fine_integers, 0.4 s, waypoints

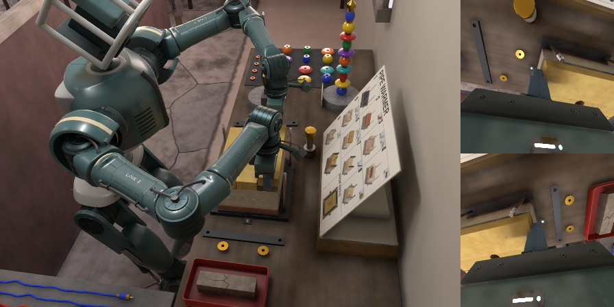R 458 -113 143, 0 -2 -100, 0 -100 2, 0. L 457 132 144, 0 2 -100, 1 -100 -2, 0. Base. Camera 572 -861 955, -20 71 -68, 98 19 -9
45804,-11315,14329,31234,-64,-36,0,45668,13245,14362,-31205,-100,-50,0,0,0,0

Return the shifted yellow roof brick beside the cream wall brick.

45532,-10642,12439,31437,19,26,0,45384,12563,12343,-31388,-22,-135,0,-10,9,0
